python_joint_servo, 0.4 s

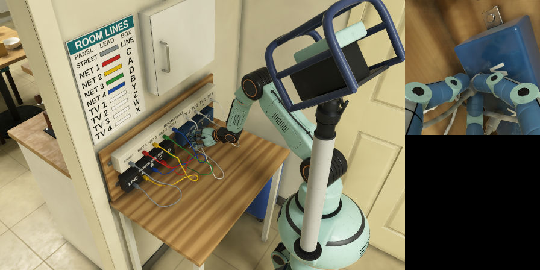R joints 15 49 109 -29 -45 69, 635 -93 75, 84 11 -53, 38 -81 44, 9, tips 0 -12 147, 9 5 146, -12 10 147. Torso joints 300. Base. Camera -186 913 1200, 46 -61 -64, -80 -60 -1
arm.servo_j([0.263, 0.861, 1.910, -0.505, -0.786, 1.209])
arm.gripper.move(0.009)
arm.move_thumb(0.000, -0.012, 0.147)
arm.move_index(0.009, 0.005, 0.146)
arm.move_middle(-0.012, 0.010, 0.147)
torso.move(0.300)
base.move(0.000, 0.000, 0.000)

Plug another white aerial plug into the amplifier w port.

arm.servo_j([0.261, 0.865, 1.901, -0.508, -0.782, 1.213])
arm.gripper.move(0.007)
arm.move_thumb(0.000, -0.017, 0.146)
arm.move_index(0.015, 0.009, 0.147)
arm.move_middle(-0.015, 0.008, 0.146)
